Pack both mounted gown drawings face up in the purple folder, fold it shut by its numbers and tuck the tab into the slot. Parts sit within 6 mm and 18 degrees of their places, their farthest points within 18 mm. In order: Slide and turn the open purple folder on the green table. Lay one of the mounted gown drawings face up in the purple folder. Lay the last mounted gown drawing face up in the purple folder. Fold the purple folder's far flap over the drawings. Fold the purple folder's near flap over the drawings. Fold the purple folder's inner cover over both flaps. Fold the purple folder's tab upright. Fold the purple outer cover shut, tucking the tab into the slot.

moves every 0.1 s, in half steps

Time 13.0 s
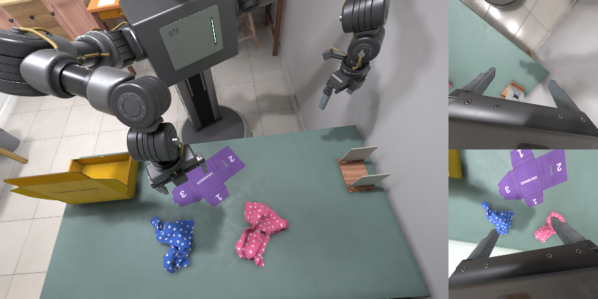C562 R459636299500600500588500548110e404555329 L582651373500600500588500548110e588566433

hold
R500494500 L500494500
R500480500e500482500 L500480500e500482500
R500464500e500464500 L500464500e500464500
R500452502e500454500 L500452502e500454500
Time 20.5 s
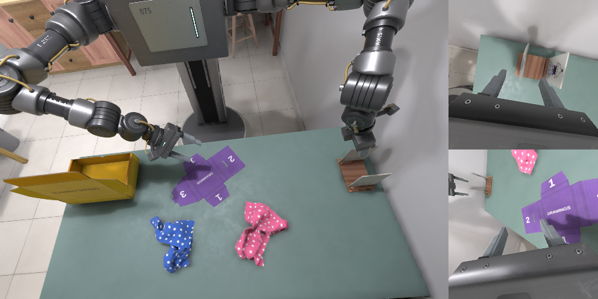C562 R458664335573568493440559446068e353581344 L596665335538593502504500400069e586571383

R543544511458444499497 L500500500500500500497
R541542509460442499500e539544487 Le500502500
R541542509460442501497e543538487 L500498500500500500497
R539542510462442500500e557524488
R539540510464440500497e565514490 L500500500498500500497e500500500
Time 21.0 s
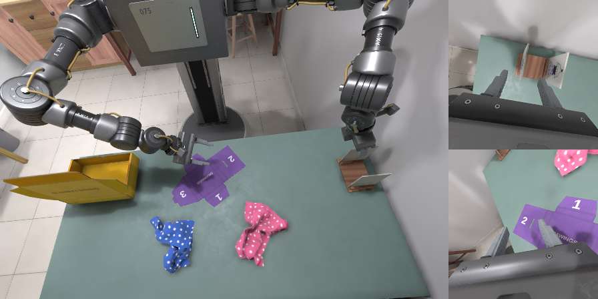C562 R470675338573567509482532407059e366591341 L596665335538593502504500400060e586571383

R539542510464438502500e566522492 Le502502502
R537540510468438502497e572516495 L500500502500500500497
R535540510470436502500e580516497
R533540510474436504497e582516503 L498500500500500500497
R529544510478436503500e589522506
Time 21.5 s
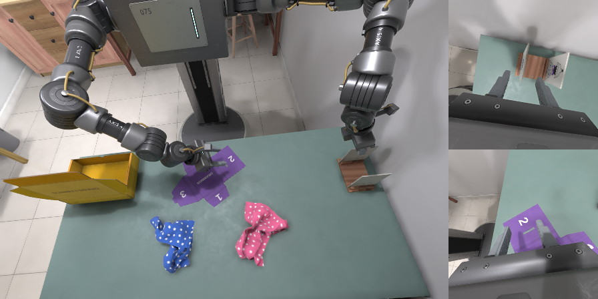C562 R479687341560574530539505408053e386596340 L596665335538593501504499400054e587571384

R520546507484448503497e573530511 L500498500500500500497
R510548503488464501500e551538511
R502546504494482500497e529542508 L498498500500500500497
R500542502
R500524500500500500497 L498500500500500500497
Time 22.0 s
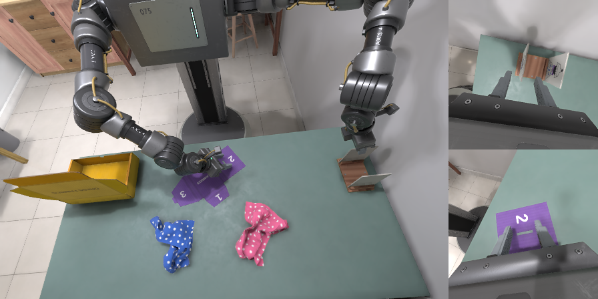C562 R481699342552577538559500419044e399605342 L596665335538593501504499400045e587571384

L500500500
R500500500500502500497 L500500500500500500497
hold
R498498500500500500497 L500500500500500500497
hold
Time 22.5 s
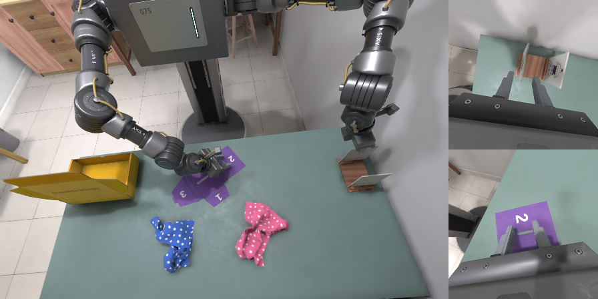C562 R481699342552577538559500419038e399606343 L596665335538593501504500400039e586571384

R500500500500500500497 L500500502500500500497
R502506500
R502512500500500500497 L500498500500500500497
R502514500
R502512498500502500497 L500500500500500500497
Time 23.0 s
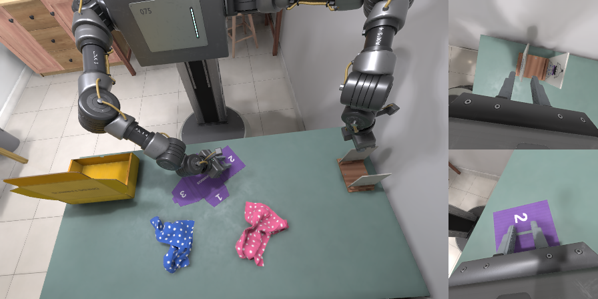C562 R482701342552576538559500419029e400608343 L596665335538593501504500400030e587571384

R506506494500512500500
R509506491498522500497 L500500500500500500496
R513506489498530500500
R517506489500534500497
R519506485500534500500
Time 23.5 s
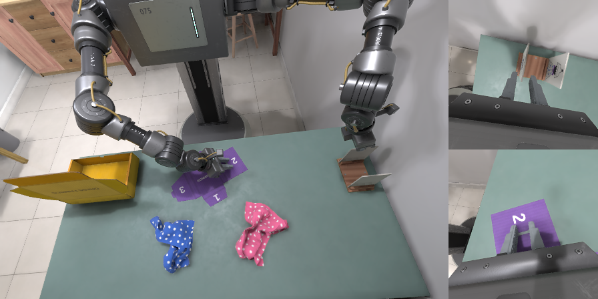C562 R485701339560576525539500408023e396610343 L596665335538593501504500400026e587571384

R525506480500534500497
R527506478500534500500
R527506476500532500497
R525506476500532500500
R524506474500532502497
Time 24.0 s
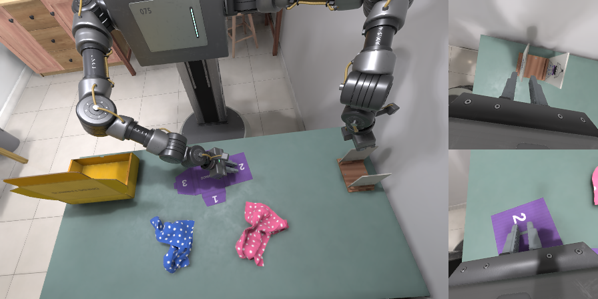C562 R492701333564576507511500401015e396614344 L596665335538593501504499400026e587571384

R522506475500532502500
R522506473498534500500
R520506475498534500500
R516506475498532500500
R513506477500526500500
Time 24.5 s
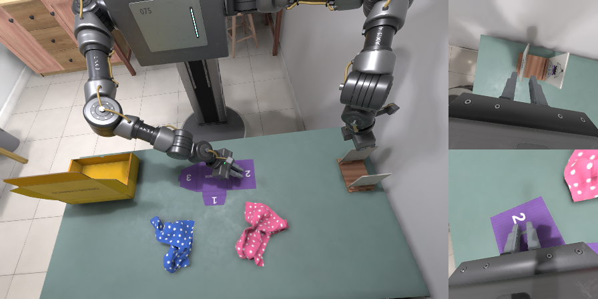C562 R497701327564576488482500402015e398617345 L596665335538593501504499400026e587571384

R509506483500520500497
R505506490
hold
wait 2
R500506498500502502500
hold
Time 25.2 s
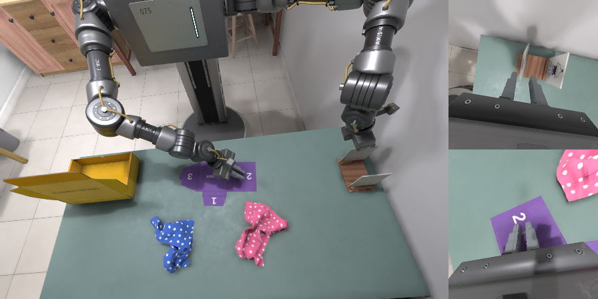C562 R498701325563576484475500403012e400618346 L596665335538593501504499400026e587571384

hold
R500496498 L508514497
R500486498 L518530497
R502478498 L524542500502498500500e508538499
R500478500 L522544501
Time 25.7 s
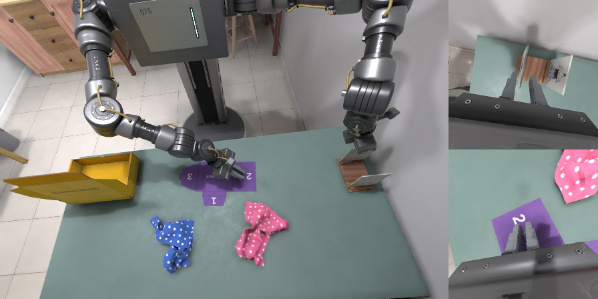C562 R498698325562577484475500403012e399616345 L599671335537593502505500400026e587576383

R500486500 L518538503
L510526501498500500497
L504514500
L502504500500500500500
L500498500500500500497
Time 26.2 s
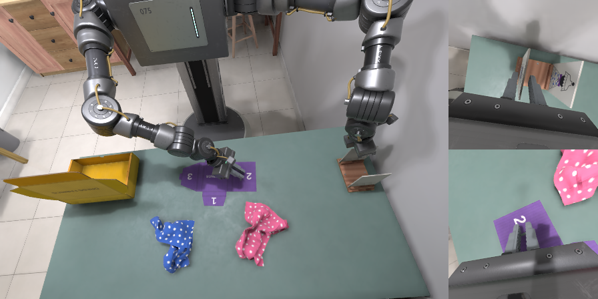C562 R498697325562577484475500403012e399615345 L602677335537593502505500400023e588580383

L500498500500500500497
hold
L498500500500500500497
hold
L500500500500500500497
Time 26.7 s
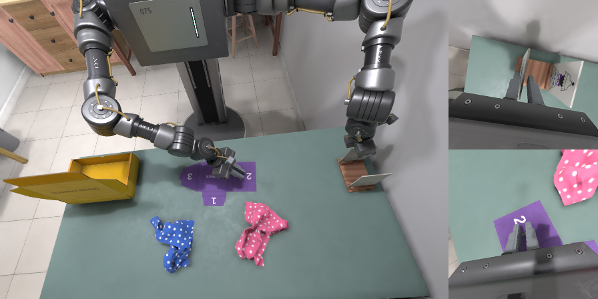C562 R498697325562577484475500403012e399615345 L602677335537593502505500400017e588580383

hold
L500500500500500500497
hold
L498498500500500500497
hold
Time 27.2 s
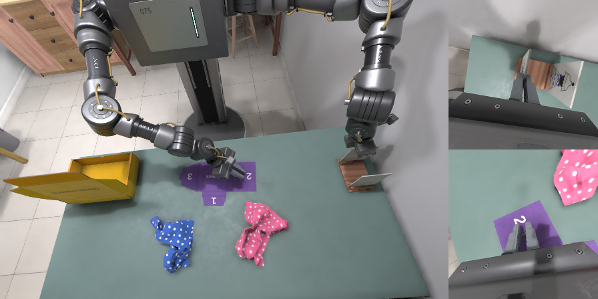C562 R498697325562577484475500403012e399615345 L602677335537593502505500400005e588580383

L500500500500500500497
hold
R500496502500500500514 L500498500
R505484508500502500500 L500486500
R509466515504506498500 L496468500500502502500
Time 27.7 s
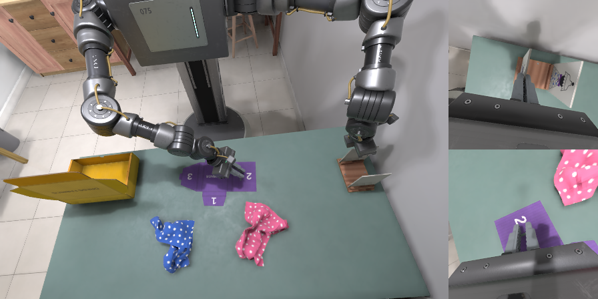C562 R498696325562577484475500403012e399614344 L602676335537593503506501400003e588579383

R514440529508512495500 L476454500503504510507
R520418537510518493500 L450450499507506520500
R527404542511524489500 L416470499514510529500
R529398546513526487500e506460494 L386494497518516537500
R525400544513526485500e506458494 L374504498521522539500
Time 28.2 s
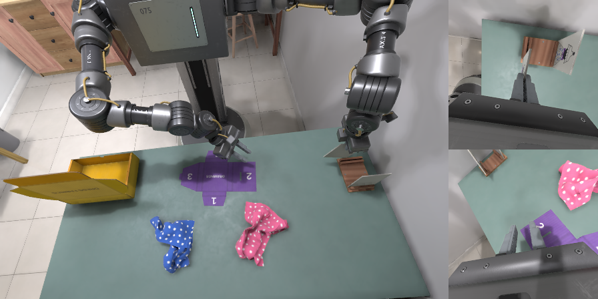C562 R504673336565573479458512410026e399605342 L585667335518598509496510401003e586575382

R521410541513522485500e506464496 L372500498520528537500
R514434533509514487500e504476498 L372492498518532535500
R510456523506508494500 L370486498520534535500e451484451
R505478512 L374482498520530533500e445484449
L378478498518526531500e445492451
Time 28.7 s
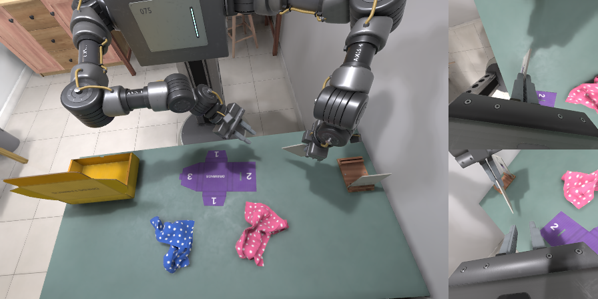C562 R508657343568569476448522417026e401598342 L551665334491596526464521409003e574572370

L384482497516520529500e449502457
L394486497514516525500
L418490499509510517500
L444492500505504510500
L472496500
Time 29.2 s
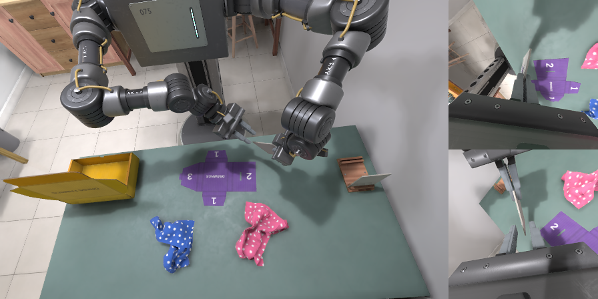C562 R508657343568569476449522417026e401598342 L526661334478590538449522417003e564573361

hold
hold
L500500500
R502502500
R512508495500500502500
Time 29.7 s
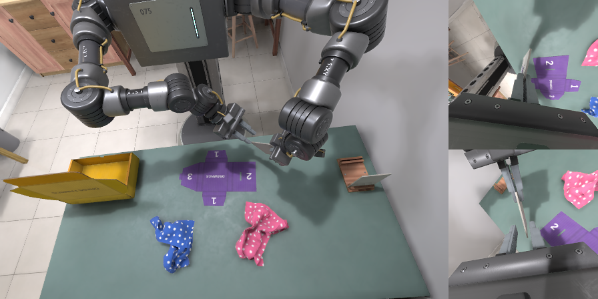C562 R508657343568569476449522417026e401598342 L525661334477590538449522417003e564574361

R523514490502498506500
R529522488
R531528488
R525528490
R520520495500500500500
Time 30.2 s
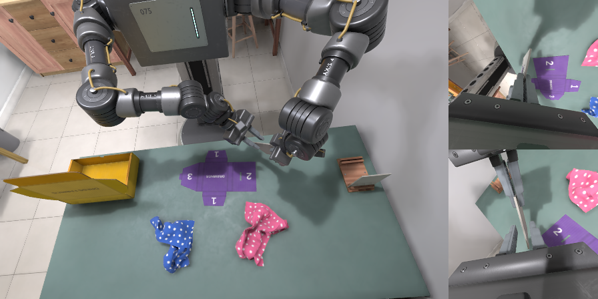C562 R515664340566571478449522417026e409601344 L525661334477590538449522417003e564574361

R510508497
hold
hold
R498500500500500500497
hold
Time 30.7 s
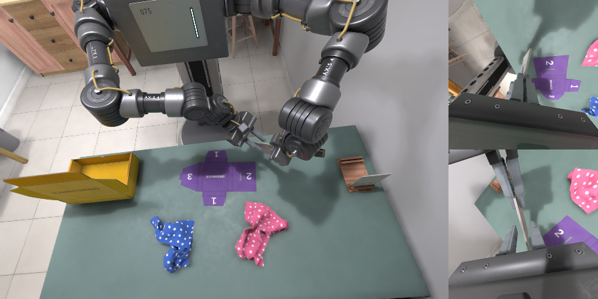C562 R517665340566572478449522417025e410602345 L525661334477590538449522417003e564574361

hold
R500500500500500500497
hold
R500500500500500500497
hold
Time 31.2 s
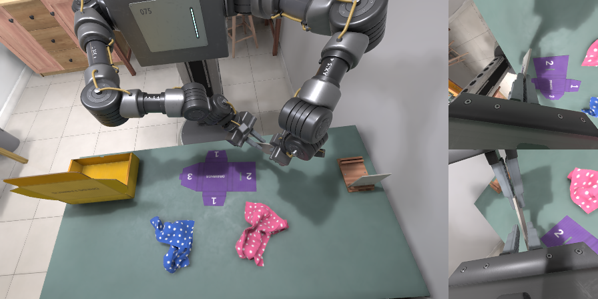C562 R517665340566572478449522417017e410602345 L525661334477590538449522417003e564574361

R500498502500500500497
hold
R500500500500500500497
hold
R498500500500500500497
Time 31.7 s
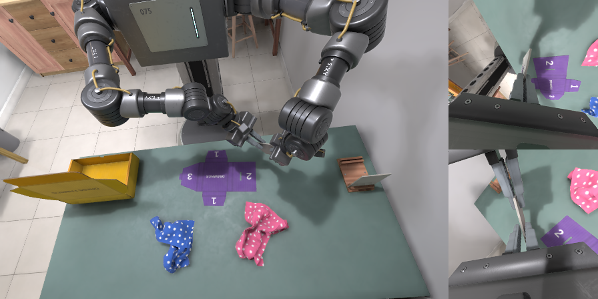C562 R517665340566572478449522417006e410602345 L525661334477590538449522417003e564574361

hold
R500498500500500500497
hold
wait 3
R500500500500500500507 L498500500500500500523
hold
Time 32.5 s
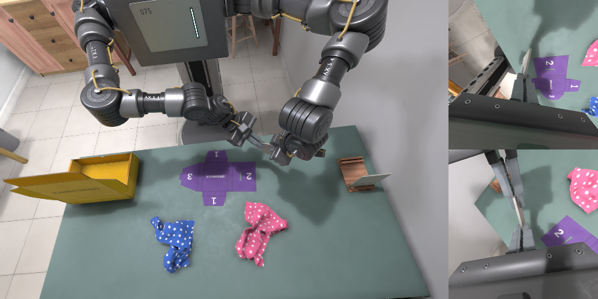C562 R517665340566572478449522417003e410602345 L525661333477590538449522417003e564574361

hold
hold
hold
hold
R498504502 L504490498
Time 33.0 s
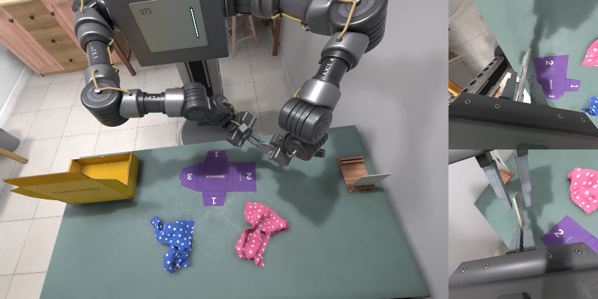C562 R517665340566572478449522417003e410602345 L525661333477590538449522417026e563574361

R494514506 L507472490e488470499
R485526509506504498500 L521458479498498496500e482454499
R469536510516510495500 L542452467493492486500e486452505
R446538501532516492500 L570470461486484477500
R419532487545522489500 L600500459480478469500
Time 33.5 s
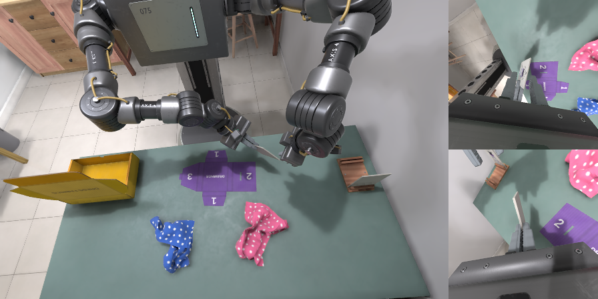C562 R510672341567572482444533424003e402610344 L534652327483593532456522413026e561564362

R400524474553528485500 L620522462478474463500
R392518469557530482500 L624526462478474463500
R390510467557532484500 L622518460480476465500
R388506465555536486500 L624508462480476465500
R400512466549538489500e397524523 L626504464482476463500
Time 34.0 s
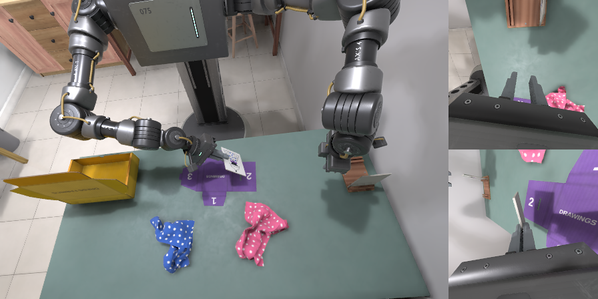C562 R481677333574567498435570470003e369621346 L567657316509599512484514402026e567566365

R416522471544538491500 L628502466482476463500
R445532482532530494500 L620510470482478465500
R473542492516516497500 L611524479484480469500
R494536496504506500500 L585534486488486477500
L552540495495492486500e506544496
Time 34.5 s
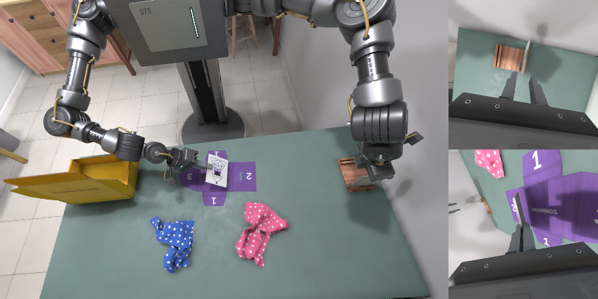C562 R468685329577564497436577503003e357629351 L597661310535594503505501400026e568573364

L522532499e508538499
L508516501
hold
hold
hold
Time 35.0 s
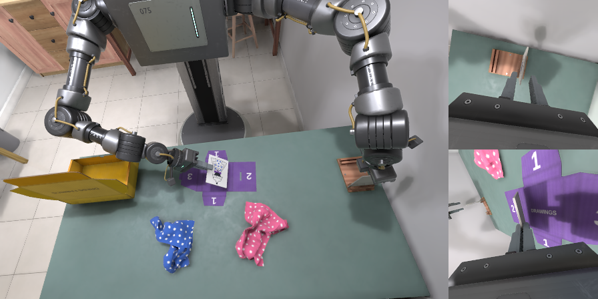C562 R468685329577564497436577502003e357629351 L600665310537593503506501400026e569578364

R498510496502496500500 L504516502
R494520494504494500500 L510532503
R494520494504496500500 L514542501
R498516496 L516542501e504536500
L514536501e504534500
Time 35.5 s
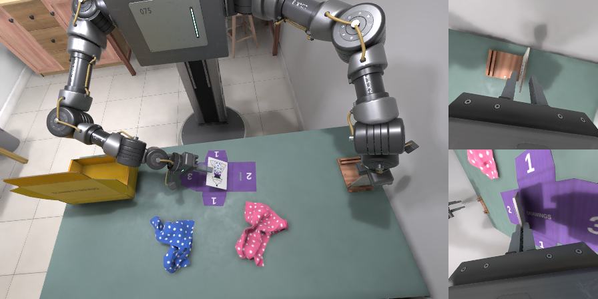C562 R467689327577564501436577502003e358630351 L603673310537593503506501400026e569584363

R500502500500500500533 L510528503500500500497
L504514502
hold
L500498500500500500497
hold
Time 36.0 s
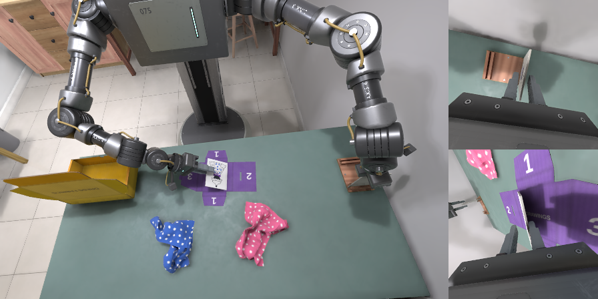C562 R467690327577564501436577503032e358630351 L604677310537593503506501400020e569588363

L500500500500500500497
hold
L500500500500500500497
hold
L500498500500500500497
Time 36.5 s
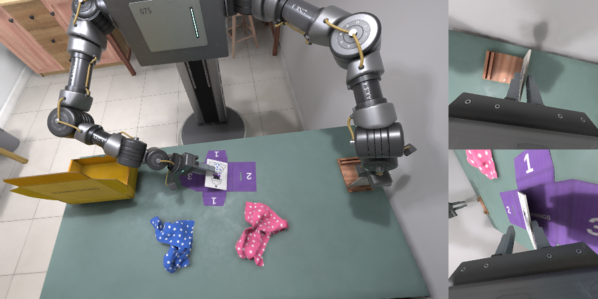C562 R467690327577564501436577503036e358630351 L604677310537593503506501400014e569588363

hold
L500500500500500500497
hold
L498500500500500500497
hold
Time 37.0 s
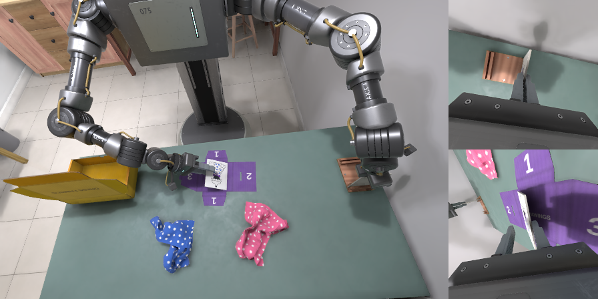C562 R467690327577564501436577503036e358630351 L604677310537593503506501400003e569588363

hold
R498500500 L500498500
R494508500 L500490500
R488516501 L500478502500500500507
R484520501 L498464502500502500500
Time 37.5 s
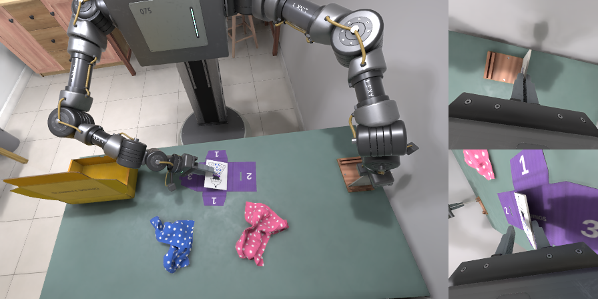C562 R466692327577564501436577502036e358631352 L604674310537593503506501400003e569586363

R484520501 L490454503500504502500
R486520501 L465460512503510510500
R486516501 L437476522507518516500
R486508501 L419494525509520519500
R488502501 L414506528509518521500
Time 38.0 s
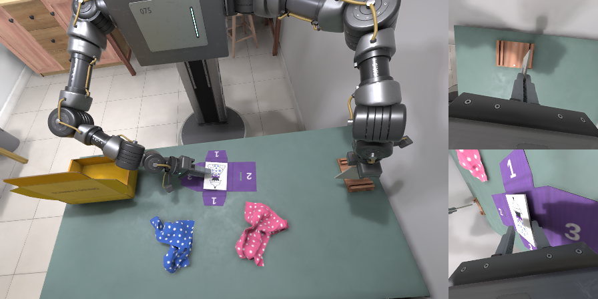C562 R462696328577564501436577502036e355633354 L590668315527596503492505400003e574578368

R488500501 L410510530510518523500
R484498501 L408508532512516523500e507494508
R476484502 L408504534514514525500e500492502
R470468502500498500497 L408500532514514525500
R472454504494496502500 L408496534514514527500
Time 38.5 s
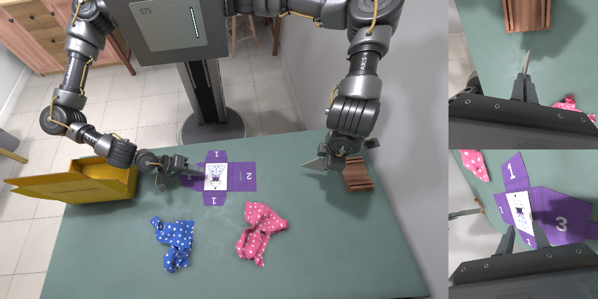C562 R456691328576564501436576501036e350630354 L566669323506599511476512404003e576577370

R489446513484494503500 L408494538514514527500e498492500
R528444524470488508497 L412490540514514527500e496482500
R565446538459480513500 L413486542514514527500
R587448542453476515497 L415484542514516527500
R591450544453474517500 L417484543514516525500
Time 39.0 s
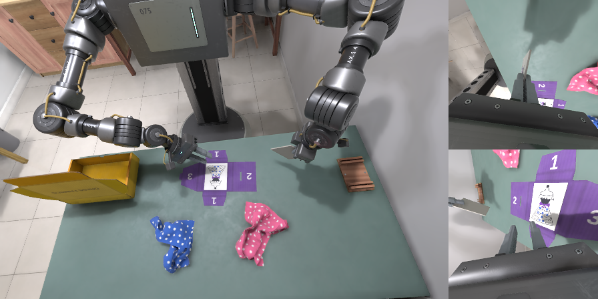C562 R469677336571570490431564467027e355622349 L542665334485596524459516410003e575575370

R589448546453472517500e606444459 L419480545514514523500
R587444548451470517500e616434464 L421478545513514519500
R587442550451468515500e621432474 L428482541509512515500
R587446550453466515500 L440486534507508512500
R581454547459472511500 L458490525505504508500
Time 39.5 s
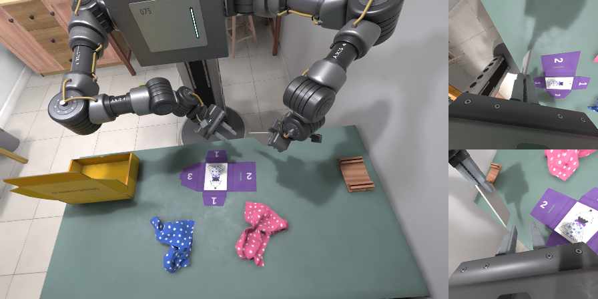C562 R490664348565573478439533428027e387605341 L525661344475591533448517416003e575576369

R575460543466478508500 L471494516
R556470532478486505500 L482498507502500502500
R537478522490492503500
R519488511
hold
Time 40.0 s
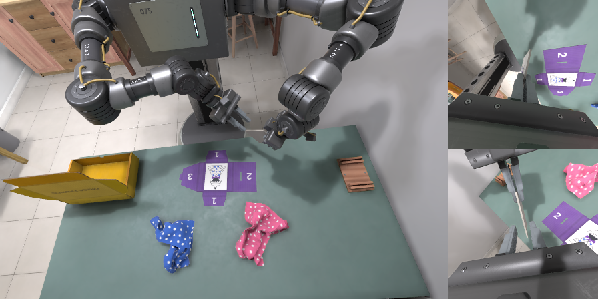C562 R504656356565571473447517417027e405597343 L521660346474590535447517417003e574576368

R498500500500500498500 L500498500
hold
hold
R512512495
R523524490
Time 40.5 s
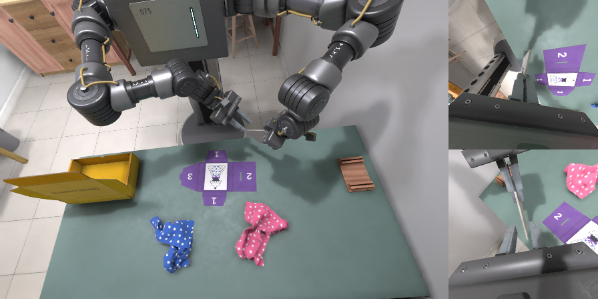C562 R506658355566571473447517417027e405598343 L521660346474590535447517417003e574576369

R531532488
R533534488
R525528490
R518520493
R510510495
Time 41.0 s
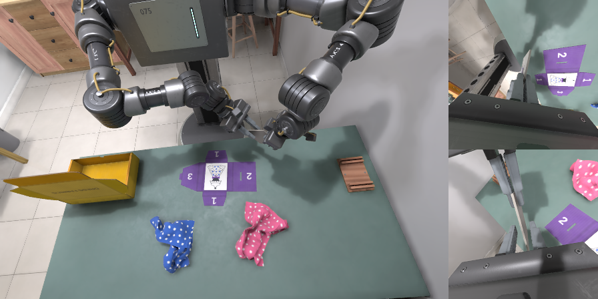C562 R512665352565571473447517417027e409605345 L521660346474590535447517417003e574576369

hold
hold
R498500502500500500497
hold
R500500500
R500498500500500500497
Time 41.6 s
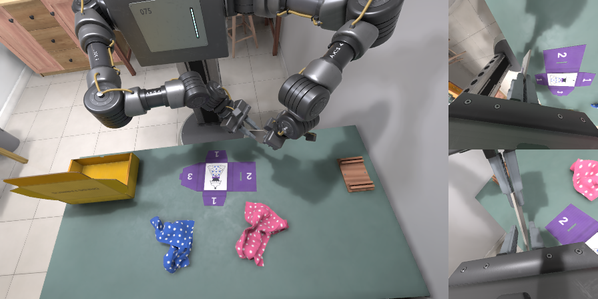C562 R513666352565571473447517417024e410605345 L521660346474590535447517417003e574576369

hold
R500498500500500500497
R500500500
R500500500500500500497
hold
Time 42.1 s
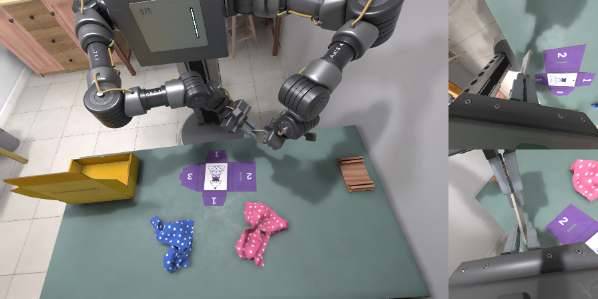C562 R513666352565571473447517417015e410605345 L521660346474590535447517417003e574576369

R500500500500500500497
hold
R500500500500500500497
hold
R498500500500500500497
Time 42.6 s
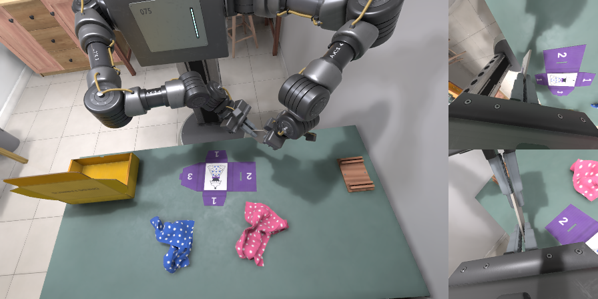C562 R513666352565571473447517417008e410605345 L521660346474590535447517417003e574576369

hold
hold
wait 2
L500500500500502500523
R500498500
L500500500500500500500
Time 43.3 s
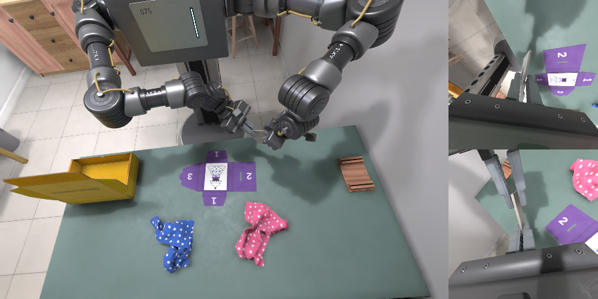C562 R512666352565571473447517417003e410605345 L521660346474590535447517417020e574576368

R500498502
hold
hold
R498504502 L502490498
R496514506 L505476492e496474502
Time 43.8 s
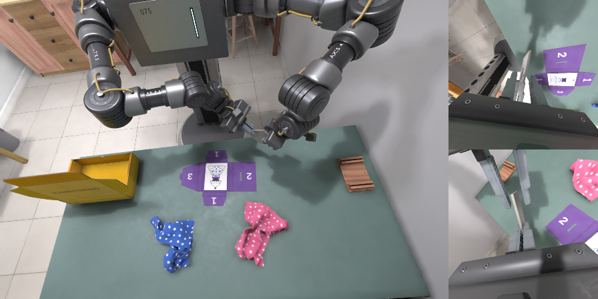C562 R512666352565571473447517417003e410605345 L521660346474590535447517417026e574576369

R484524505508502497500 L509464483496506502500e490454503
R468532498520506495500 L511454477493518508500e490452505
R445532484536512492500 L506460474487530515497
R423526463549520489500 L498482472481542519500
R410520446555528486500 L492502472475550524497
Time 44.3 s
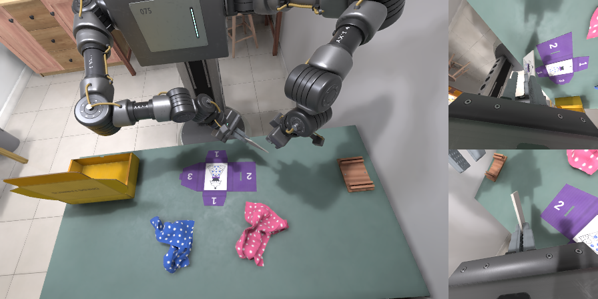C562 R501673349567572485442539429003e394614343 L523651340472590532430503429023e572567369

R402516438553534485500e370532502 L486510473473554524500
R398514438551540483500 L484514475473554524497
R400510440551542483500 L480516475473552524500
R408512446551540485500 L478518475473552522497
R427518455547534487500 L478518475473552520500
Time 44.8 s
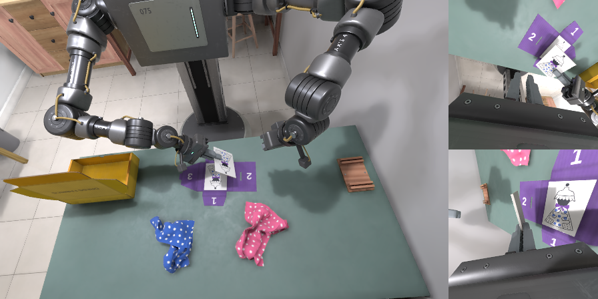C562 R475677333574566494434572481003e362623347 L518655332466591525407473474014e571568367

R450528469538524492500 L480516477477544518497
R475538484522514497500 L485512481483534515500
R494534496 L489508489489522509497e496498496
Le498494500
L498500500498502500497
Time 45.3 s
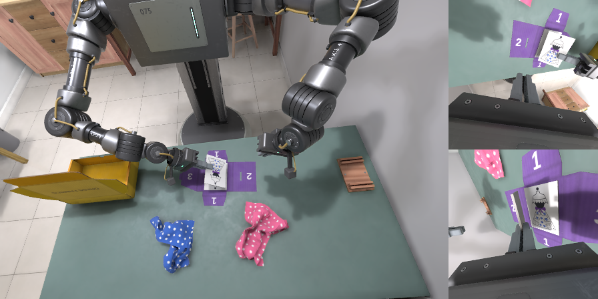C562 R468685329576564497436576503003e357629351 L515658328463590523408461505006e568569365

R500498500
L500498500
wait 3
L500498502
hold
hold
L500500500
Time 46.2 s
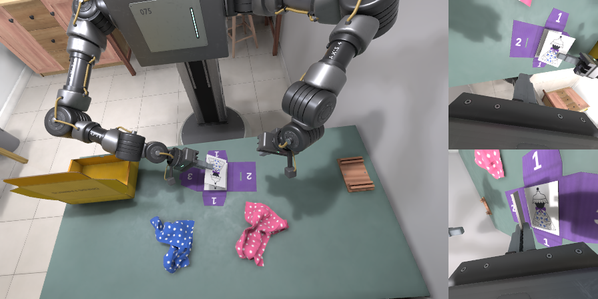C562 R468685329576565497435576502003e357629351 L515657329463590522408461505000e568569366

R500502500 L500500498498502502500
R502514500 L494504494494510504500
R502524500 L487510489489522509500
R502526500 L477516479479538513500
R500520498500500500533 L470520470473548518500
